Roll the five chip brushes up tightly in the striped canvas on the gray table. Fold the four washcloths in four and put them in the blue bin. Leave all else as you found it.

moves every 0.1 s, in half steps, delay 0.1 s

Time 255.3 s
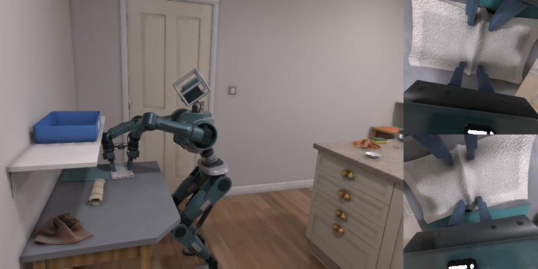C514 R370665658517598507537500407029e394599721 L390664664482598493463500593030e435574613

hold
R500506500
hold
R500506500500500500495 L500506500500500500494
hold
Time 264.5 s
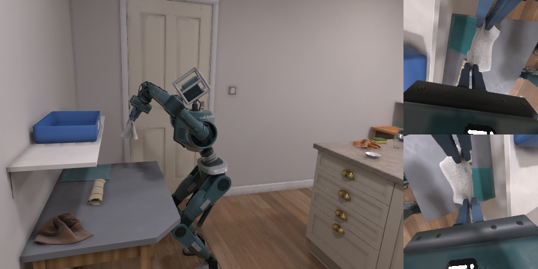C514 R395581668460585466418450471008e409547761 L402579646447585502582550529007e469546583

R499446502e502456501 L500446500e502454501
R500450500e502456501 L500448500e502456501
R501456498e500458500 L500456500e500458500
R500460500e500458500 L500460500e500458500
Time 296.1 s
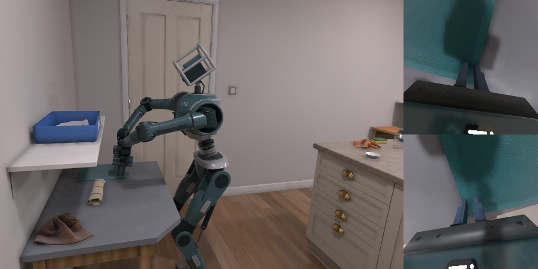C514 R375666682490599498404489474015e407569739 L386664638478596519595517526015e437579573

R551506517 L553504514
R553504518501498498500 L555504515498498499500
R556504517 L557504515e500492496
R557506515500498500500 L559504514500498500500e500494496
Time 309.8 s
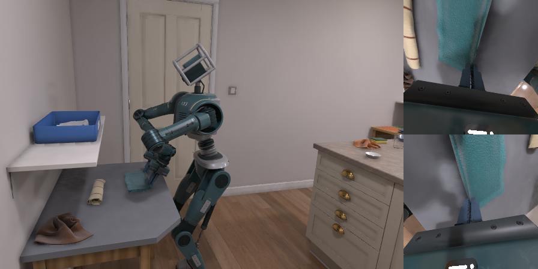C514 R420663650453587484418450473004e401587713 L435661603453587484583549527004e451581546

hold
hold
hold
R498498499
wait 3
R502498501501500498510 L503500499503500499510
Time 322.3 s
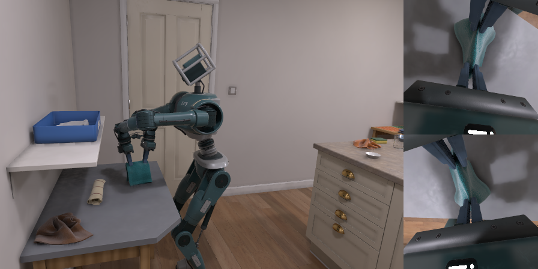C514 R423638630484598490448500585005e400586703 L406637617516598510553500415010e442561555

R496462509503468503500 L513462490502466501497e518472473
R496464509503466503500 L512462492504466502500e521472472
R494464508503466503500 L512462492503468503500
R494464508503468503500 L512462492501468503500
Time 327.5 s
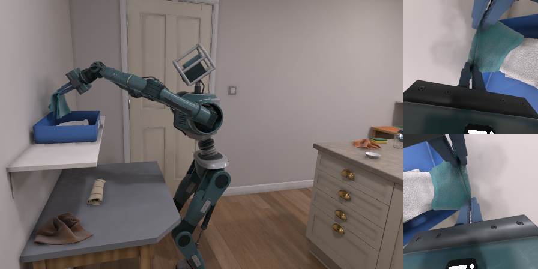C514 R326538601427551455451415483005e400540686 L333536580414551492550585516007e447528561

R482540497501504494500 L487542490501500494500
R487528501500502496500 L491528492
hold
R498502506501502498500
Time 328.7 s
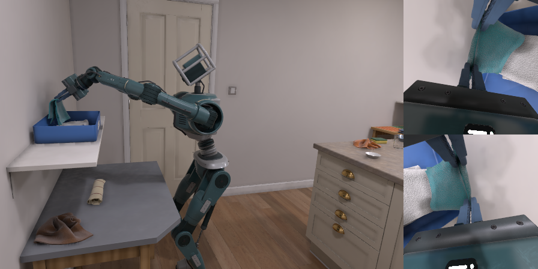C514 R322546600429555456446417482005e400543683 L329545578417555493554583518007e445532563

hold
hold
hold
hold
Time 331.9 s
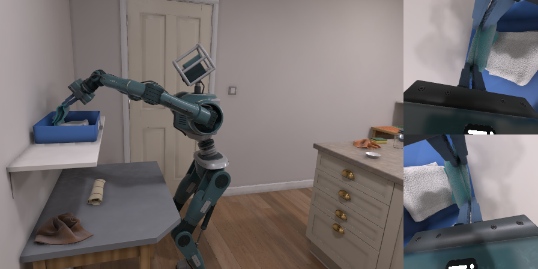C514 R331554603433562459439423481005e398545690 L338552581422563496561577519007e448531556

R534518517507504479500 L538520508505502478500
R532526516508504477500 L535526509505502478500
R530530517508504477500 L534530508506502476500
R530530517507504479500 L534530508506502476500
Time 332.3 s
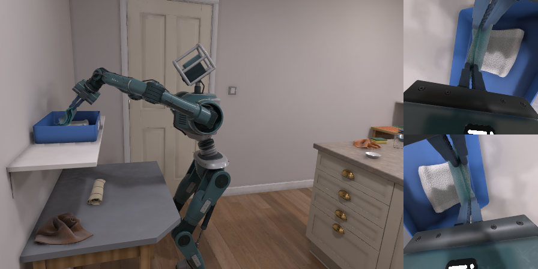C514 R339557606443574463428434479005e398544691 L345556584432573501572566521007e450530555

R529530514507504479500 L530532506505502478500
R525532513508504477500 L526534505503502477500
R523534512508504477500 L524536504503502477500
R521536511507504479500 L524534504505500478500
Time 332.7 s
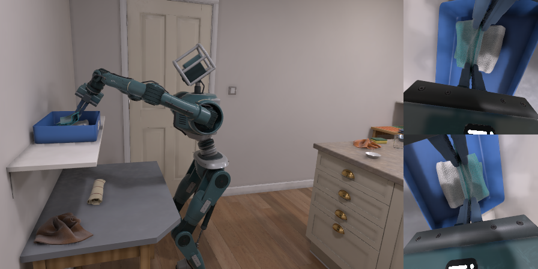C514 R345562608453582467420445477005e398545691 L351561586442582504580555522007e449531554

R519534510506504481500 L523534503505500478500
R515530511506504481500 L518532503504502480500
R513530510505502483500 L516530503503502482500e492506509
R511528509504502484500 L514528502503502484500
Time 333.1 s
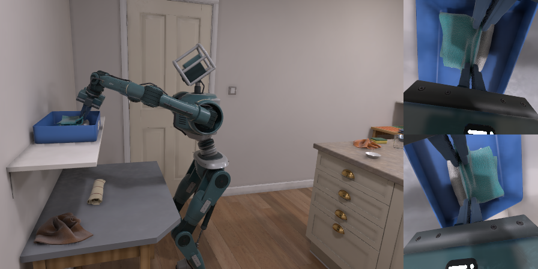C514 R349569609466589471412459477005e397547690 L355568587456589509588541524006e448534555

R506518507505504489500 L509518499500502489500
R500508504
L502504496499500497500
hold
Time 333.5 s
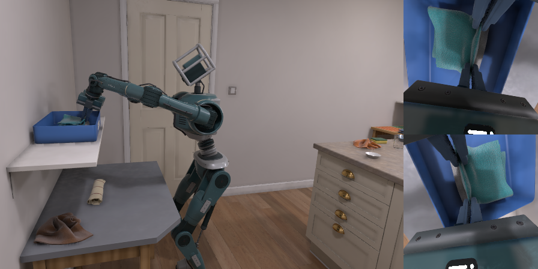C514 R351572610471592472410464476005e397548689 L357571588461591510590536523006e447534556

hold
R498504504501502498510 L502504496499500497504
R498504504501502498515 L502502496499500497514
R501502503 L503502499
R502500501500500500507 L503500503500500500508
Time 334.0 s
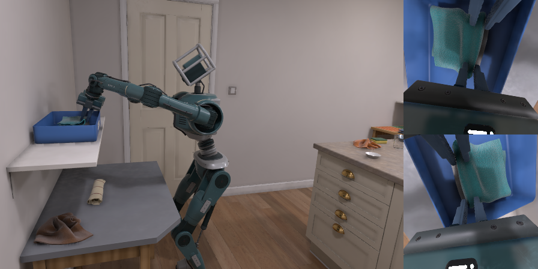C514 R351572610471592473409465477020e397549689 L357571587462592510591535524020e447534556

R504498502500500500500e500492504
R504498502501500498507 L504498502501500498507
R504498502 L504498502
R504498502501500498500 L506498502499500497500
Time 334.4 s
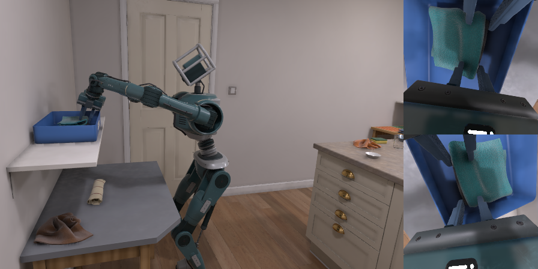C514 R352572611472592473409465477034e397548690 L358571588462592510591535524035e447534556

R507492503501500498500 L507492503499500497500
R511486505501500498500 L511488505
R514484504501500498500 L512484503501500498500
R514484504 L512484503
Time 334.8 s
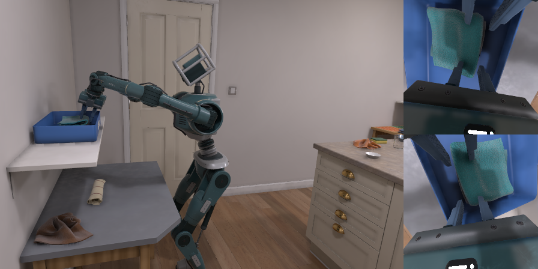C514 R353571611473593473409467476034e397547690 L359569588464593510591533524035e447533556

R511480505 L512480503
R508476506500498500500 L513474505500498500500
R508472506 L514472504
R510470507499498502500 L512470503499498502500
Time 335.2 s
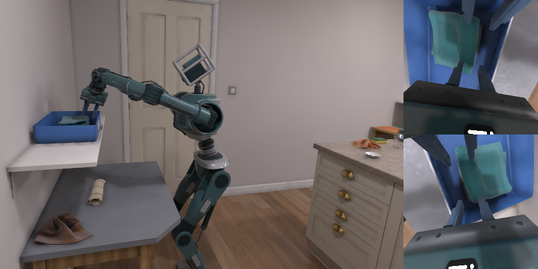C514 R355566612474593474409467476034e398545690 L362565589464593510591533524035e449531556

R512462507499498506500 L515462500498496506500
R513454510499498508500 L519454497495496507500e525468493
R514450513500498511500 L522448494494496508500
R516450513501498509500 L522448494494496508500
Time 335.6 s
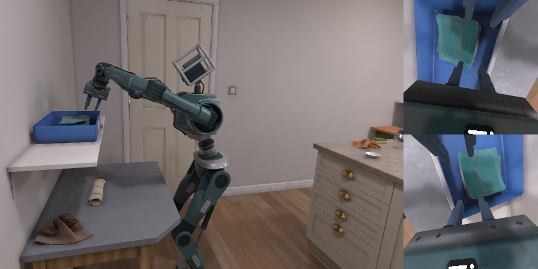C514 R358558614471592473410464475034e399541692 L365557589461592507590536526035e452526555

R514448513501498509500 L522450494494496508500
R512452512501498509500 L519452495495496507500
R508470508 L512470498
L503490499499498502500
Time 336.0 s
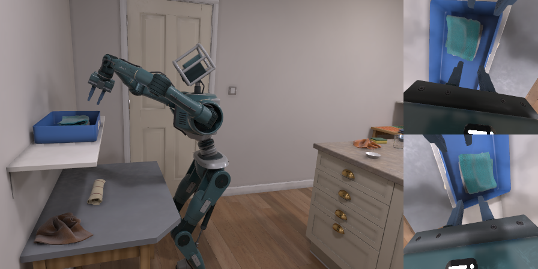C514 R361547617465589472414457473034e400536694 L370546588455589502586543527035e457521553

R498500499500500500500
hold
hold
B500503500
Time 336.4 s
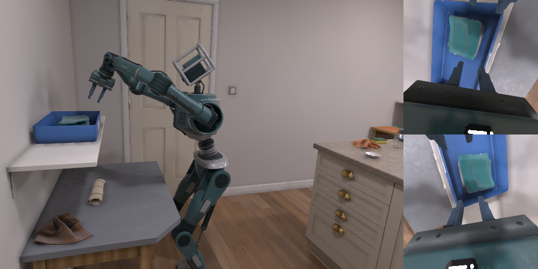C514 R361546617464589472414457473034e400535694 L370545588454589502586543528035e457520553

R500502500 B500508500
B500514501
B500520501
B501525501
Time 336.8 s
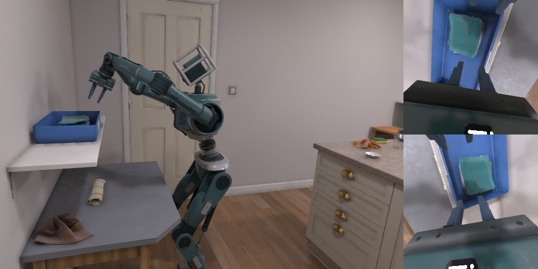C514 R362546614464589472414457473034e401536691 L371545585454589501586543528035e458520550

B501529501
B501532501
B501534501
B501536501
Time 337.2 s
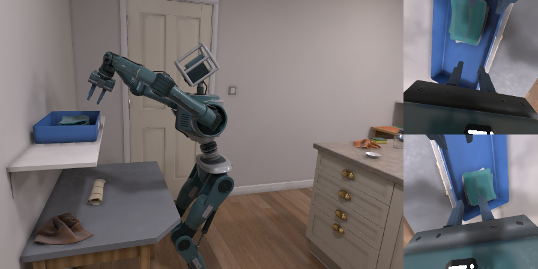C514 R366546602464589472414457473034e405536679 L375545573455589501586543528035e462520539

B500536501
B500535501
B501534501
B501532501
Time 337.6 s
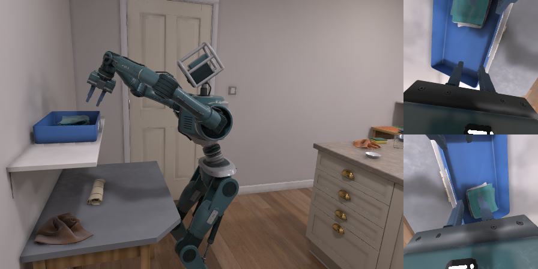C514 R371546587464589472414457472034e409536665 L380545558454589501586543528035e467520524

B501528501
B500524501
B500519501
B500514500
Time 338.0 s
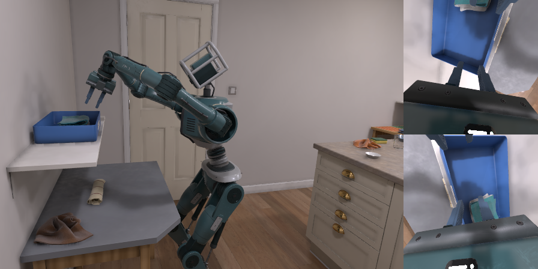C514 R375546575464589472414457472034e413536652 L384545546454589501585543528035e471520512

B501508500
hold
hold
L501500503
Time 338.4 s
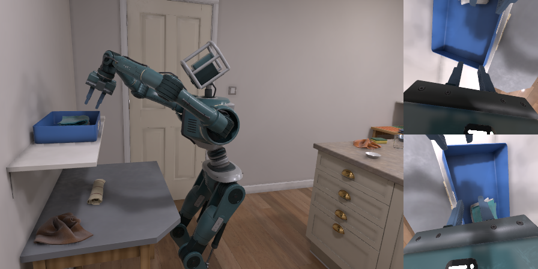C514 R376546570464589472414457472034e414536648 L385545542454589501585543529035e473520508

hold
hold
hold
hold
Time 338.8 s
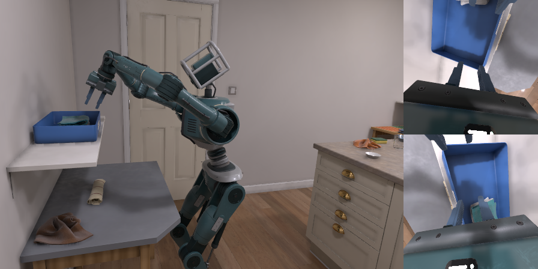C514 R376546571464589472414457472034e414536649 L385545542454589501585543528035e473520508

R526500511496492494500 L539508495500494500500
R553500523491484490503 L580518491501488498503
R566498528488482486500 L599520488501486498500
R566498528488482486500 L598520489502486496500e563494449
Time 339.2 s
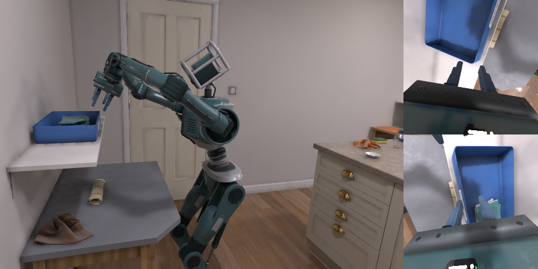C514 R383546574471589466414460468037e413537653 L396547541455589499584543533038e478520502

R563498527489480485500 L596522489502486496500e564494456
R562498524489480485500 L593526485502484496500e559500458
R553492518490482483500 L574550475502484494500e547518457
R541486511492482479500 L552576464506484492500e538532457
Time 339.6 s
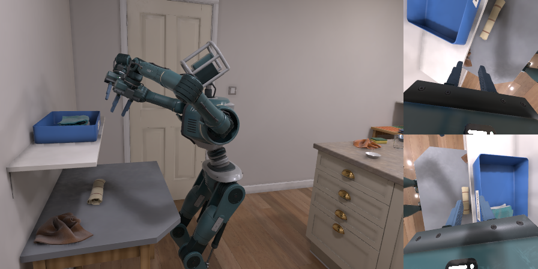C514 R396545579486588455415466459037e412542662 L416553538457590495581541543038e491519492

R534486506492482477500 L540592456508484491500e533542458
R533484503492484477500 L538590456508484492500e534542460
R534482506492484479500 L540590458505484493500
R536482507492484479500 L541590459506484492500
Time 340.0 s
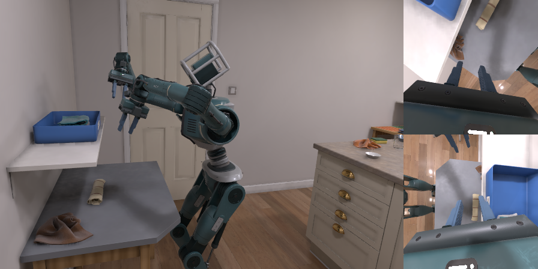C514 R404542581506586449416477451037e412545664 L425572529462592495577534554038e499527483

R534484508492484477500 L540590458506484492500
R532484507492484479500 L536590457505484493500
R526488505494486482500 L521588461504486495500e526538480
R516492503495492485500 L505584467505486498500
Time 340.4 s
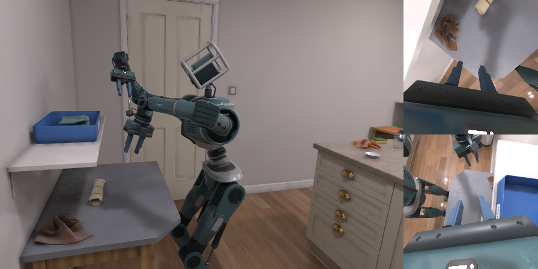C514 R411538582525580445419486443037e411547663 L433591521468594495572528564038e506538476

R508496501495494487500 L497582471505488498500
R508496501497494488500 L496584468503488497500
R509496499497494488500 L496584468503488499500
R511496500497492488500 L495582470504486500500e501528494
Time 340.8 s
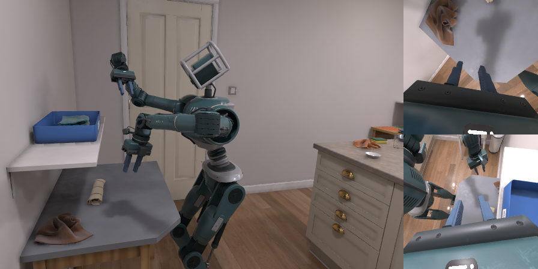C514 R413537582535575445421492439037e411549663 L432609514470595495566525571038e508545473

R508496501497492488500 L495582470504486500500e497526497
R508494501495494487500 L495582470504488500500e494530498
R510494502495494487500 L496584468504488500500e494530498
R510496502497494488500 L492582468504488500500
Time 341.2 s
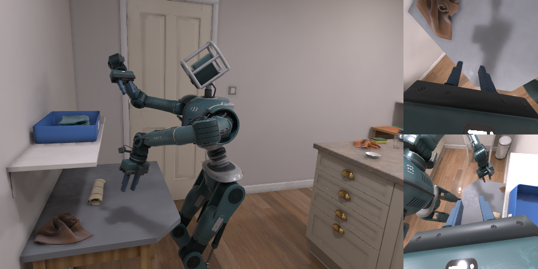C514 R415536582544570444424497436037e410551662 L432625508471596495560522577038e508552472

R506498501 L468574467505490498500
L443566465508494497500
L431562464510494498500
L429560463510494498500
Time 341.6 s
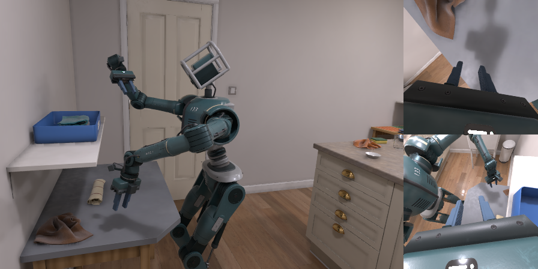C514 R416536583549567444425500434037e410553661 L423643500473596498554517583038e502558473

L429560463509494499500
L430558466509494499500
L440540472510496498500e451532529
L452518480510500498500e459522526
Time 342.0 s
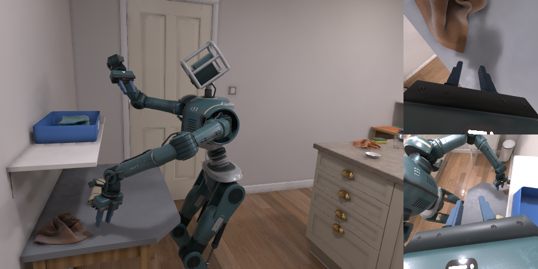C514 R416536582549567444425500434037e410553661 L409656492475597503550510586038e489567479

L458508482508500497500
L460510483509500495500
L460510483509500495500
L463510484508500497500
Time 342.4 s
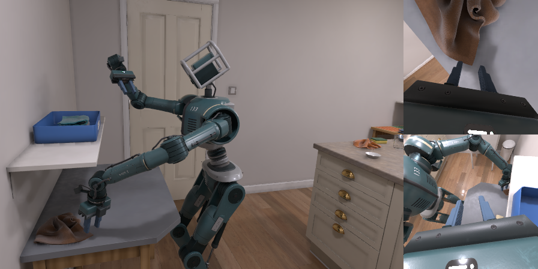C514 R416536583549567444425500434037e410553661 L400658488478597510550503586038e480572485

L478506491
L491502496
L498498499500500500500
L500500500
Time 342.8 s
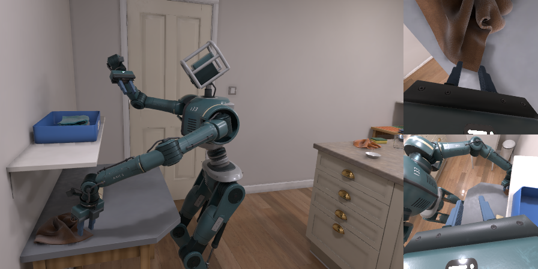C514 R416536583549567444425500434037e410553661 L396659486479597512551500586038e475577490

hold
R500506500
R499530502506504507500 L498502499
R498558506513508514500e503512529 L496506500
R497572507516510518500 L495508502
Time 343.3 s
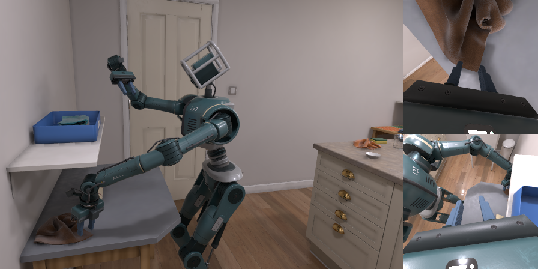C514 R416538583547569445424499434037e410554662 L395659486479597512551500586038e475577490

R494574508516510518500 L497508503
R495574507514510517500 L496508500
R497574507516510518500 L496510500
R496572509516512518500 L495510502
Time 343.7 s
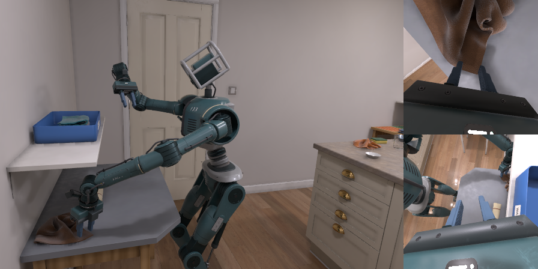C514 R416554584534580451420496440037e410557668 L394661486479597512550500586038e474578492

R496572509516512518500 L496508500
R498580510517512516500
R499590508520512515500 L500504500
R499594508520514515500e503516512
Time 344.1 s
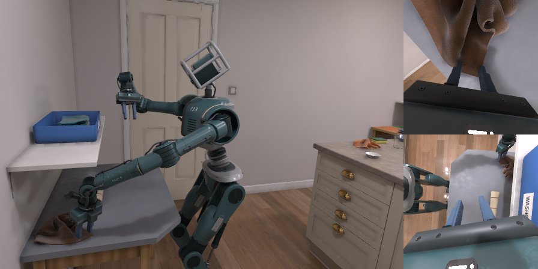C514 R415570586519589459416493446037e411561672 L394663486479597512551500586038e472580493

R499592508520516515500
R500592511520516515500 L500502500
R501592509520514515500 L500504500
R501586509518512510500 L500504500
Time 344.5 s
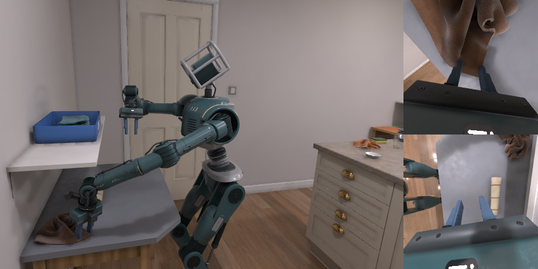C514 R415590588504596471412491454037e412566674 L394663486479597512551500586038e472580493

R501580507513512505500 L500504500
R501578507511512505500 L500504500
R501576507511510505500 L500506500
R502576505511510505500 L500506500
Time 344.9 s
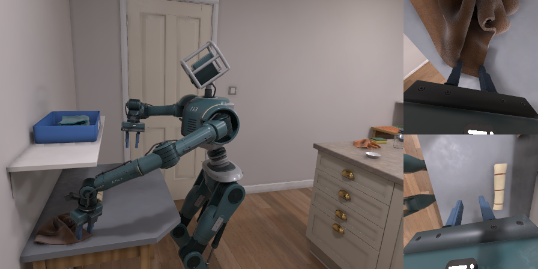C514 R416608590497598482408490461037e412572673 L394664486479597512551500586038e472581494

R500572504511510505500 L500506500
R500546504
L500506500
hold
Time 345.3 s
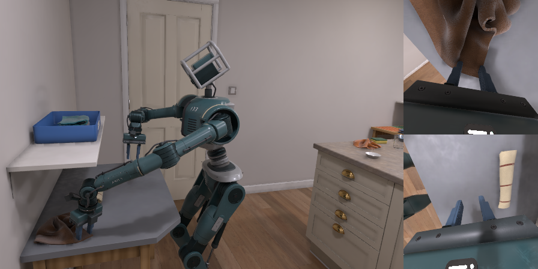C514 R416621591493599489407490466037e413577672 L394664486479597512550500586038e472581494

hold
hold
hold
L500506500500500500494
hold
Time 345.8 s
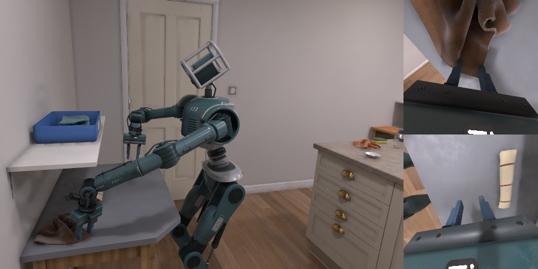C514 R416622592493599489406489466037e413577672 L393664486479597512550500586038e472581494

hold
L502506501
L502506501501500498495
hold
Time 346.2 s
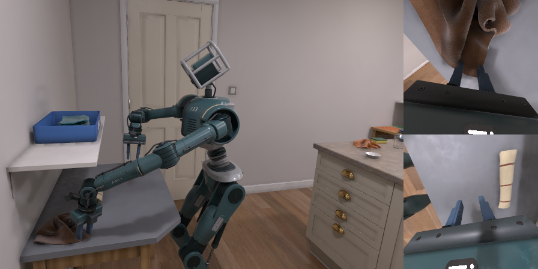C514 R416622592493599489406489466037e413577672 L393664486479597512550500586028e472581494

hold
hold
L502506501500500500494
hold
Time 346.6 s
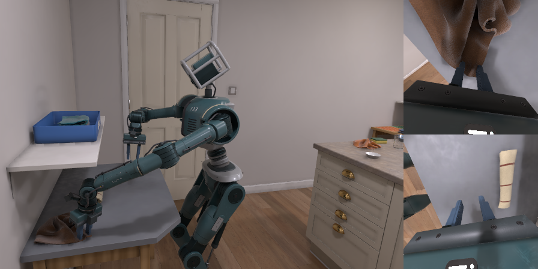C514 R416622592493599489406489466037e413577672 L393664486479597512550500586023e472581494

hold
hold
L502506501501500498495
hold
hold
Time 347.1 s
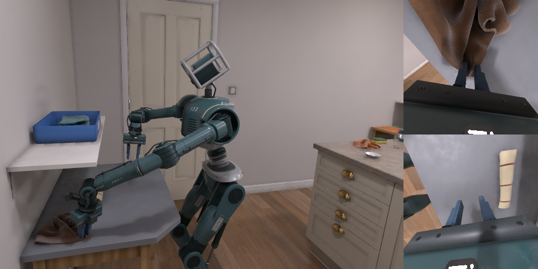C514 R416622592493599489406489466037e413577672 L393664486479597512550500586017e472581494

hold
L502506501500500500494
hold
hold
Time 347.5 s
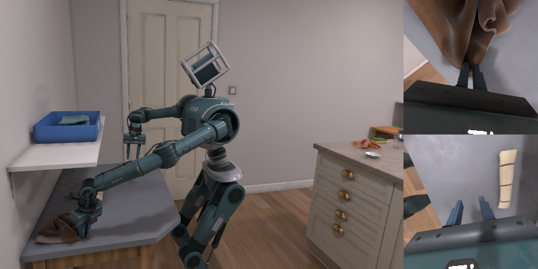C514 R416622592493599489406489466037e413577672 L393664486479597512550500586011e472581494

hold
L503506499500500500497
L503506499500500500497
hold
hold
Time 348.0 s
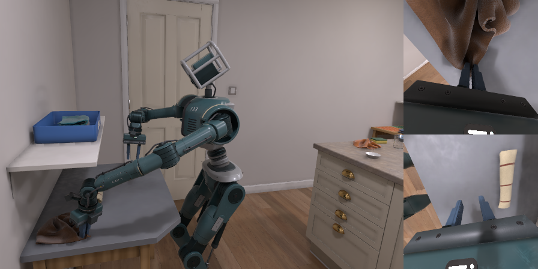C514 R416622592493599489406489466037e413577672 L393664486478597512550500586007e472581494

L501504498501500498497
hold
hold
hold
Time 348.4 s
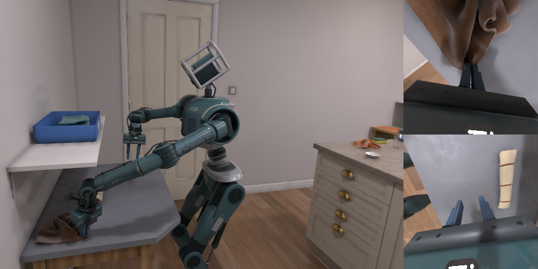C514 R416622592493599489406489466037e413577672 L393664486479597513550500586004e472581494

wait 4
L506498501
L516488504
L524482506
L525476508500500500500
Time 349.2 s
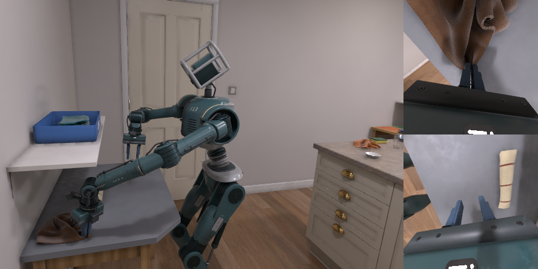C514 R416622592493599489406490466037e413577672 L395663487479597512550500586004e474580492

L517482505e518474479
L507492503
L502498501
hold
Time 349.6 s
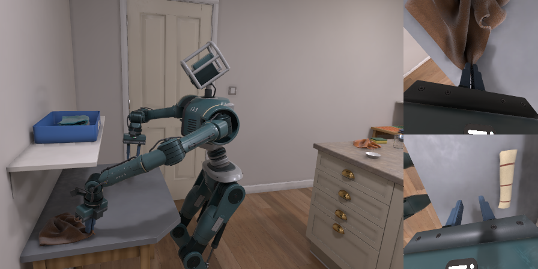C514 R416622592493599489406490466037e413578672 L398660488479597512550500586004e477575487

hold
hold
L523498508497500501500
L547494518496498500500
L559492521496498500500
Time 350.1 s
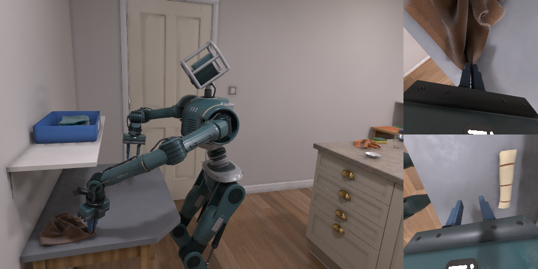C514 R416622592493599489406490466037e413577672 L400660489479597512550501586004e479574486

L559494521494498499500
L557496520494498499500
L556494522496498500500e533474479
Re499492502 L559494521496498500500
